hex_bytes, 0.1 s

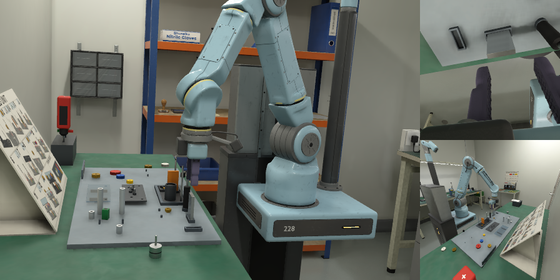R -19 271 994, 0 100 0, -22 0 98, 43. Base. Camera 383, 1 18 98, 100 -6 0

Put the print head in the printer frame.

7FF7F1840800800800671800800800
